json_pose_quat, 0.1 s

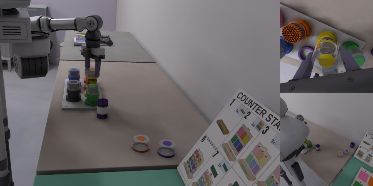R 508 170 126, 0 0 -100, 44 -90 0, 57. Base. Camera 193 -1109 544, 37 86 -36, 93 -37 8
{"arm": {"position": [0.508, 0.170, 0.126], "rotation": [0.001, 0.975, 0.224, 0.000], "gripper": 0.057}, "base": [0.000, 0.000, 0.000]}

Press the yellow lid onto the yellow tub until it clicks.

{"arm": {"position": [0.509, 0.168, 0.108], "rotation": [0.001, 0.978, 0.206, 0.000], "gripper": 0.047}}
